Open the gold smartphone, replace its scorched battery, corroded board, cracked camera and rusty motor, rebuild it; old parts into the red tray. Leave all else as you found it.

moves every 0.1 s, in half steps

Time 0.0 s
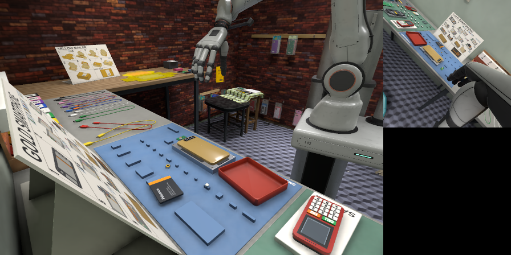C525 R525544482500600501443501418136t521485675i530648677m506649678r482650673l460647646e617453449

R502498499
B499496500
B496485500
B492470500
B489457500
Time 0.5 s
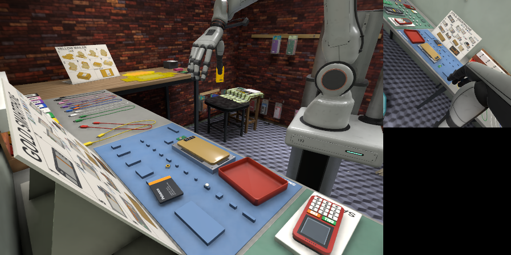C525 R519544488500600501443501418136t521485675i530648677m506649678r482650673l460647646e613453453

B487449500
B486446500
B486446500
B487450500
B489459500
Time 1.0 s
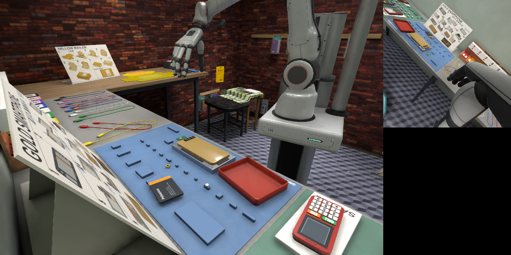C525 R499544511501600500443501418136t521485675i530648677m506649678r482650673l460647646e593453476

B492471500
R503498495 B496485500
hold
hold
hold
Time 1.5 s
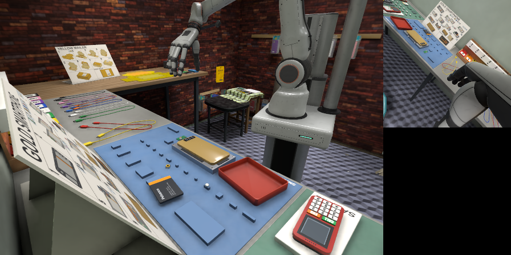C525 R496544515500600500443501418136t521484675i530648677m506649678r482650673l460647646e588453483

hold
hold
hold
hold
R502500499
R502510499e500510500
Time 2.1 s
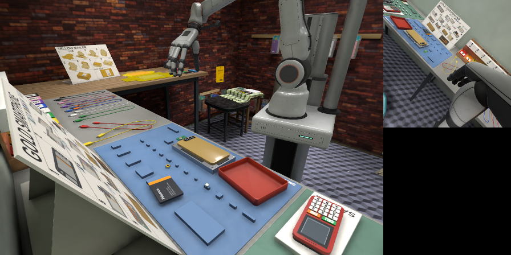C525 R495545516500600501443501418136t521484675i530648677m506649678r482650673l460647646e587453483

R502524499e500526500
R502538499e500538500
R500548497e498542501
R500550497e497542503
R502542499e498540501
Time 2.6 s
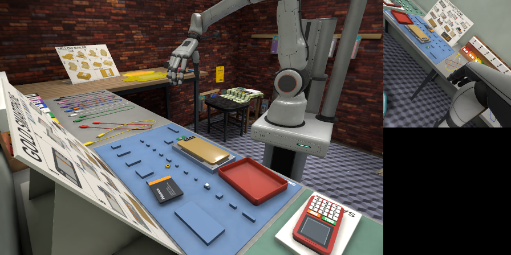C525 R495557516501600500443501418136t521484675i530648677m506649678r482650673l460647646e587463483

R502538499e500540500
R502538499e500540500
R502538499e500540500
R502532499e502540499
R502522499e503538497
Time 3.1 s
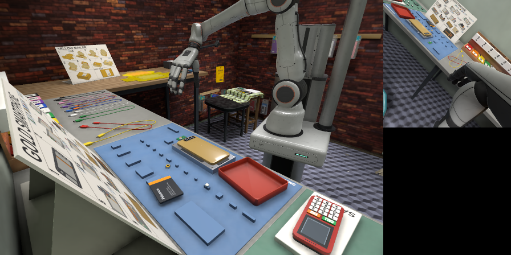C525 R495567516501600500443501418136t521484675i530648677m506649678r482650673l460647646e587474483

hold
hold
hold
R500502497
hold
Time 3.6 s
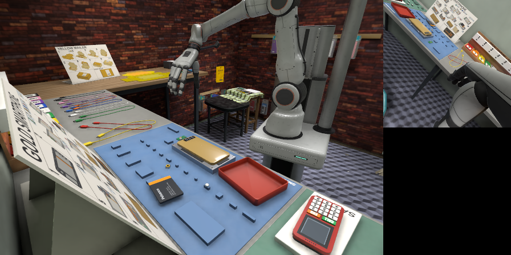C525 R495567516500600501443501418136t521484675i530648677m506649678r482650673l460647646e587476483

hold
Ri498500500m500488500r500497501
Ri496500500m500457491r500465500l501486506
Ri493500499m501426462r501423476l505444506
Ri494500499m503432441r503419439l510414476
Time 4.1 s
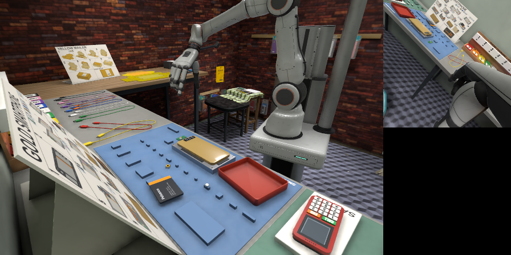C525 R495567516501600501443501418110t521485675i524648677m504584653r482586660l463605655e587476483

Rm505463442r503450431l508431440
Rm502490468r502485454l504469439
Rm500498488r501498483l501497469
Rm500499496l501500492
Rr500500497l501500497
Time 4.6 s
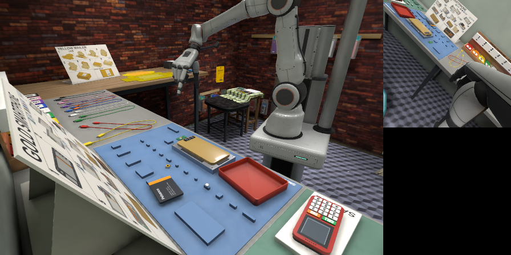C525 R495567516500600501443501418100t521484675i522648676m509562606r486556599l470554590e587476483

Rr500500497
Rr500500497l501500497
Rr500500498l500500498
R501500492t500504501i500488502r500501498l500501497
R503500473499502498500t500510501i500483502l500501498
R505498451499504498500t500512501i500483501r500501499
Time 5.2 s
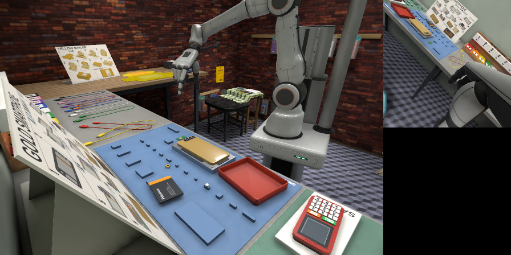C525 R495568513501600500442501418089t522489676i522637678m509562606r486557594l470555585e588476482

R505498427499506498500t500513500i500487500
R507498410499506498500t500512500i500487500
R509498400499506498500t500513500i500487500
R510498399499506498500t500513500i500487500
R509498397497504500500t500512500i500489500
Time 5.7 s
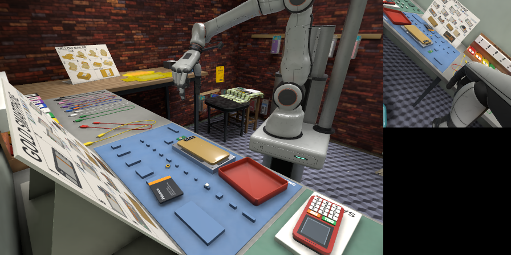C525 R497567489503600500438502422057t522510677i522615678m509562606r486557594l470556585e599474472

R508500396497504500500t500511500i500495500
R509500397496506498500t500511500i500497500
R509498394496506498500t500503500i500495500m500500499r500500499
R508498396497506500500t500499500i499500500m501500500r500500499
R509498397496506501500t499503500i499500500m500500501r500501500
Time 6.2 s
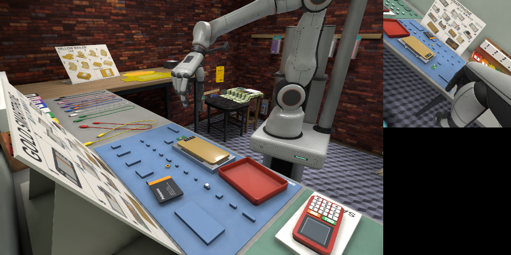C525 R499568461505600498434502425042t522521677i522606678m509562605r486557593l470556585e611474468

R509498400494506500500t500509499i500493499m500500499r500500499l500500499
R507500398496506498500t500502500i500500501m499500500r500500501l501500500
R507500398496506498500t501500500i500502500l500500501
R507498398496506501500t500498500m500500501r500500501l500500501
R509498397496506501500
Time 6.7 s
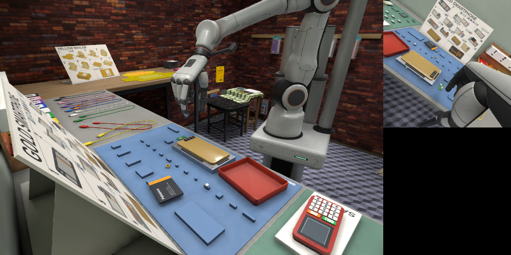C525 R501568433507600496430502429038t522525676i521607678m509562605r486557594l470556585e615475471

R509498397494506500500
R507500398494506500500
R507500398494506500500
R507500398
R506504403497506500500
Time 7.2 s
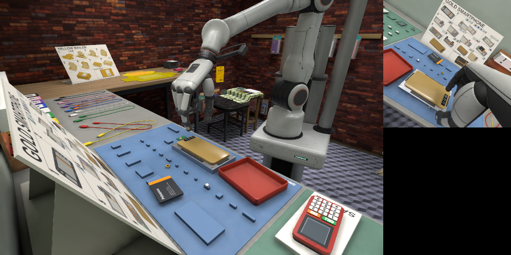C525 R503568405507600494426501432038t521525676i521608678m509562606r486557594l470556585e611474473

R505516414496506498500
R505528432494506500500
R503534463
R501526486496504501500
R500514497
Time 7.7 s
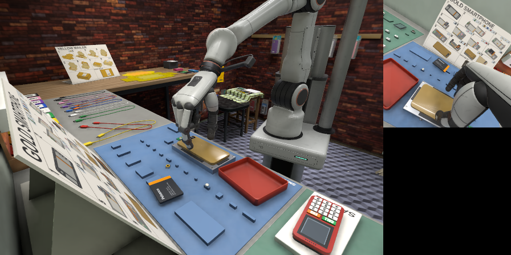C525 R504574390508599492423501436038t521525676i521608678m509562606r486557594l470556585e604474471

hold
hold
hold
hold
R499512508
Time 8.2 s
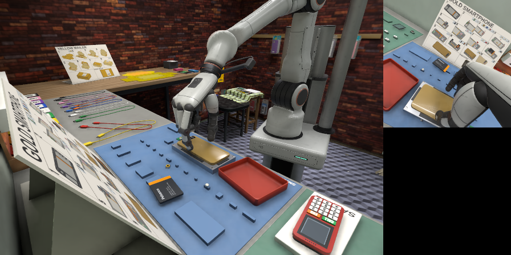C525 R504575390508599491423500436038t521525676i521608678m509562606r486557594l470556585e604474471

R499522514
R501522510
R501514504
R501510502501500502500
Rt499500501
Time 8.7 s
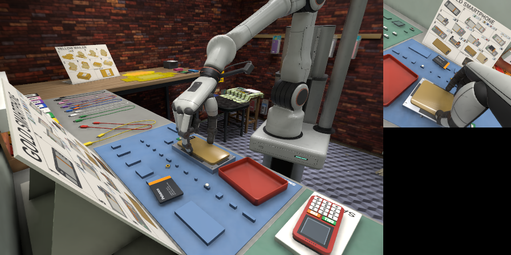C525 R504578392508599491423500436038t522526676i521608678m509562606r486557594l470556585e603474470

Rt498499501
hold
Rt498502500i500498500
Rt499505500i500496500
Ri500496500
Ri500501500
Rt499505500
hold
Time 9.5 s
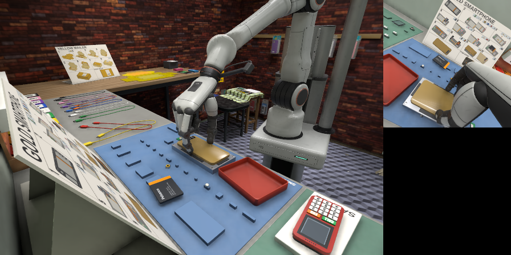C525 R504578392508599492423501436036t523527677i521607678m509562606r486557594l470556585e603474470

hold
Rt499505500
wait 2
Rt499506499i500495500m500500499r500500499l500500499
Rt499507499i500494500m500500497r500500497l501500498
Rt499508499i500494499m500500496r500501496l501500497
Rt499510499i500493499m500500496l501501497
Rt499511499i501493499m500500497r500501497l500501497
Rt500512498i501493499m500500497r500501497
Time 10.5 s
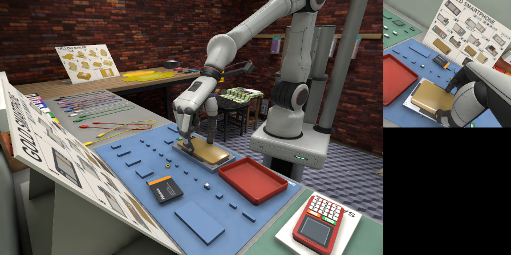C525 R504578392508599491423500436034t522528677i521603677m509562600r486558590l470557581e603474470

Rt500513498i501493499l500500498
Rt500514498i501493499m500500498r499500498
R500504500500500500500t500515498i501492499l500500498
R500496500i501491499m500500498r500500498
R499492498t500516497i501490498
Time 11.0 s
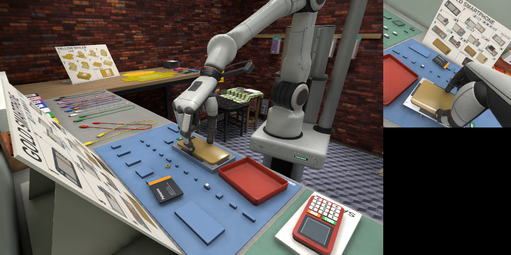C525 R504578392508599491423500436032t522529677i522602678m509562597r486558586l469557578e604474471

R499490498
R499484498t500518497i501487498m500501499r500501499l501501499
R499480498
R497478500t501519496i502485497m500500498r499501498l501501499
R500488500t501519496i502483496m500500498l500500499
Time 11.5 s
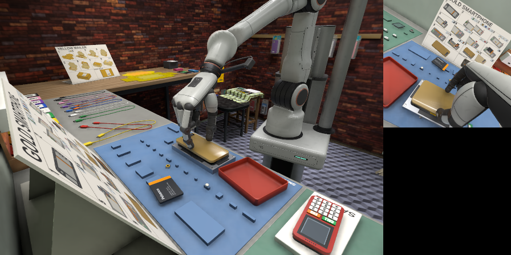C525 R504575392507599491423500436031t522531677i522604678m509563595r486559585l470558577e605474471

R501494502
Rt501521495i502481495r500501499l500500499
R500498500
Rt501523494i502479495m500500499r500501498l501500499
R500498497
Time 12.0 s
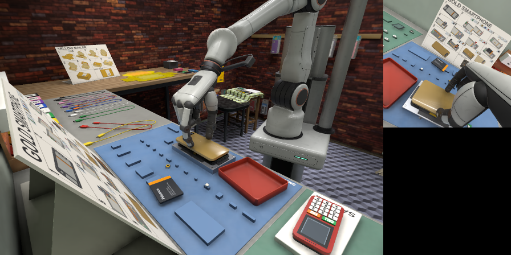C525 R504574391507599491423500436031t522531677i522604678m509563593r486560583l469558575e605474471

R500496484t501525494i502476495m500501497r500501498l501501498
R500494466t502523495i502478496m500501497r500501498l500501498
R500496439t502521496i502480496m500501497r500501498l500501498
R500500421t501519496i502481496r499501498
R498500409500500500500t501518496i502482496
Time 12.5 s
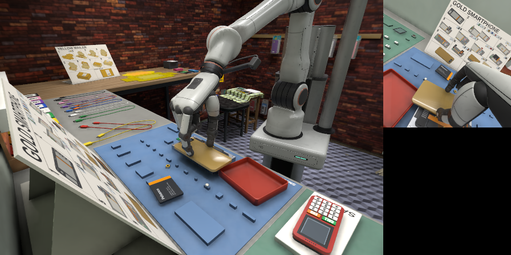C525 R504573377508599492423501436031t522532677i522604678m509564590r486561580l469559573e599474467

R498498403l500500499
R500498399t501517496i501483496
R499498401
R498498403m500500499
R500498402
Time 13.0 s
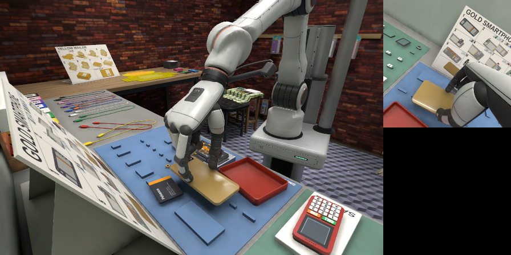C525 R503573349508599492423501436032t522531677i521604678m509564589r485561580l468559572e587477454

R500500405
R498502406t501517496i502484497
R499514416
R499526432
R499532459
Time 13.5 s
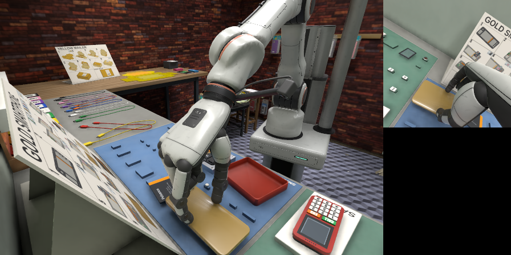C525 R503577326508599492423501436032t522531676i521604678m509564589r485561580l468559572e579484438

R500530482
R499522498
R501516504
hold
hold
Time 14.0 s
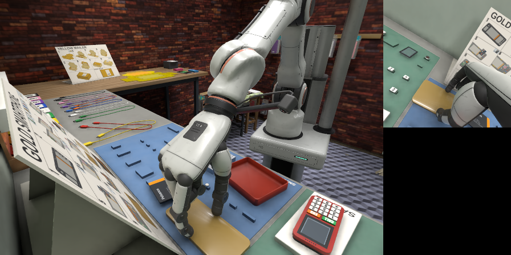C525 R503582325507599491423500436032t521531676i521604678m509564589r485561580l468559572e578485435

R500504503
hold
Rt501516497i502485497
Rt501511498i502489498m500499504r500499502l501499502
Rt500502500i500497500m500497510r501497509l501498504
Rt500496500i500502500m500500511r500498507l501497510
Rt500495500i500503500m500501510r500498510l501498506
Rt500495500i500503500m500500508r500499507
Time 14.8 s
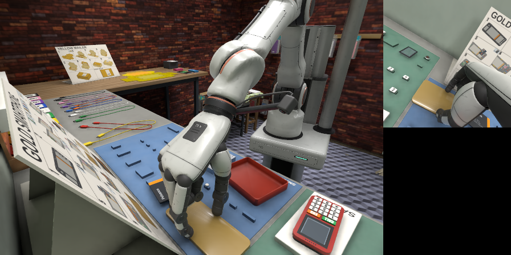C525 R503582325507599491423500436034t522529676i522604678m509563601r486558589l469556581e578485435

Ri499504500r500498504l501500502
R500498503t499497501i499504501r500500502
R500492503502500499500r500500501l501500503
R500484503t500499500
R500480503t500502500i500499500l500500502
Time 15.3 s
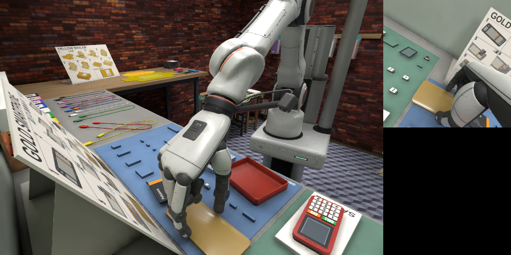C525 R503581325508599492423501436039t521524677i521608679m509562606r486557594l470556584e578485435

hold
R501496502
Ri500499500
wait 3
R501496504
hold
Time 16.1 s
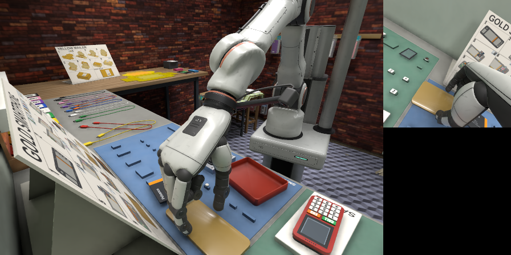C525 R503579325508599492423501436037t521526677i521607678m509562606r486557594l469556585e578485436

hold
hold
R501492502t501504499i501496499
R501486504t501512498i501488498m500500497r500500497l501500498
R503478513t500504499i500495499m500500499r500500499l501500500
R505476527t501511498i501490498m500500497r500500497l501500498
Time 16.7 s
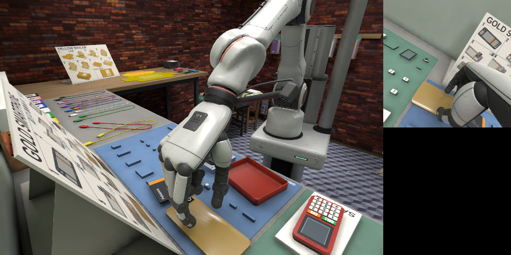C525 R503577326508599492423501436025t522534676i522599677m509562604r486557592l470556583e579484437

R513482552t499495501i499504501m500500502r500500502l500500501
R519492574
R522496587r500500502
R520498591500500500500t500498500
R523498594
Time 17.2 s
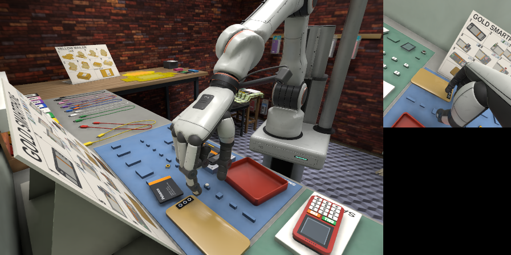C525 R508574345507599491423499436031t521530677i521603678m509561606r486557594l470556584e588477452

R524498595
R523498591
R523500591502500499500
R521500585
R519500576
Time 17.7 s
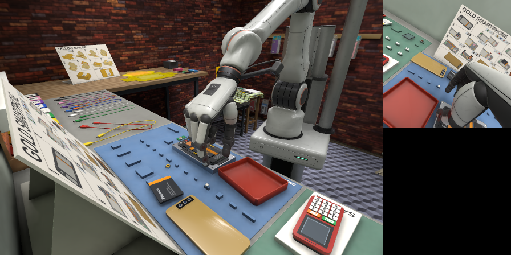C525 R514574370507599490423499437031t521530676i521603678m509561606r486557594l470556584e601474469

R513500555
R509500537
R504500517
R501500504
hold
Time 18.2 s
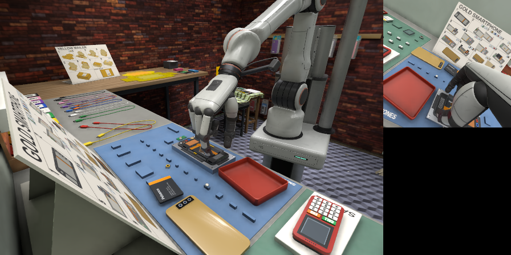C525 R516574379507599490423500437031t521530676i521603678m509561606r486557594l470556584e606474473

hold
hold
hold
R500510500498500501500
R500520500
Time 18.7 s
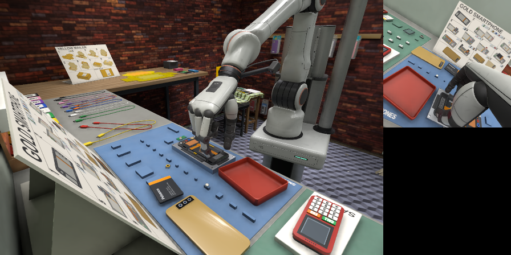C525 R516576379507599491423499437031t521530676i521603678m509561606r486557594l470556584e606474473

R501520502
R500512500
R498506501
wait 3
Rt500505500
hold
hold
R500502500t500505500
hold
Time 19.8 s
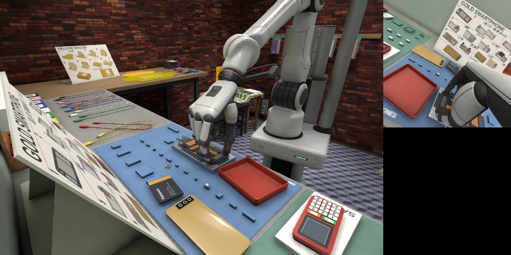C525 R516578379507599490423500437030t521532677i521603678m509561606r486557594l470556584e605474472

Rt500505500
Rt500506500
hold
Rt500507499
Rt500508499
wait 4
Rt500506500
hold
Rt500506499
Rt500508499
hold
Rt500508498i501494499m500500499r500500499
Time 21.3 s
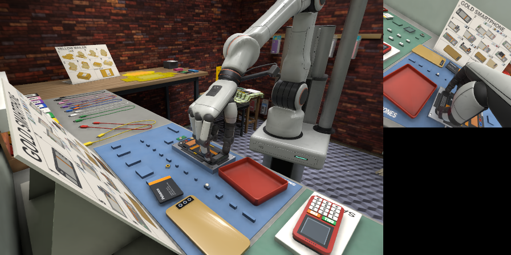C525 R516578379507599491423500437025t522536678i521603678m509561606r486557594l470556584e605474472

Rt501517495i502485497m500500496r500500496l501500497
Rt502526493i503478495m500499495l501501496
Rt502528492i503478495m500500495r500500496
Rm500500495r500500496l501501496
Rm500500495r500500496
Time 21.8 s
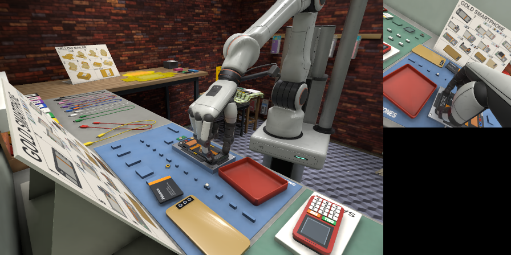C525 R516578379507599491423500437023t522536677i522598678m509561599r486557589l470557580e605474472

Rm500500496r500501496l500501497
Ri502479494m500500496r500501496l500501497
R500502500m500500496r500501496l500501497
R500498500500500500500m500501496r499501496l500501497
R498492501
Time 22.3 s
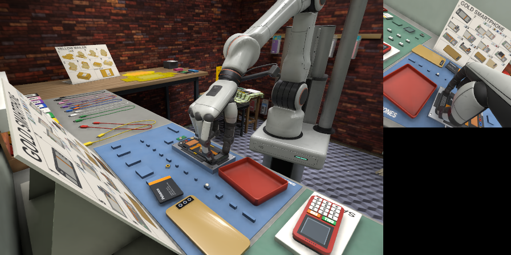C525 R516578379507599491423500437022t522537677i522599678m509562592r486558582l469558575e605474472

R498488501m500502498r499502498l500501498
R498484501
R500486500
R501488502m500501499r500502499
R501488502
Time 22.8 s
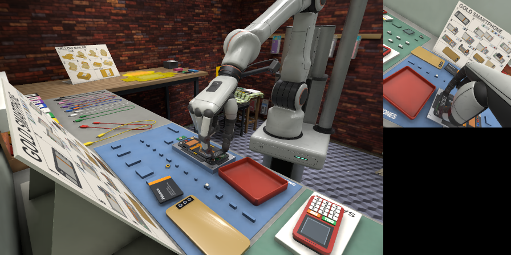C525 R516575379507599490423499437023t521537677i522600678m509564590r486560580l469559573e606474473

R501490502
hold
R500498500
hold
hold
hold
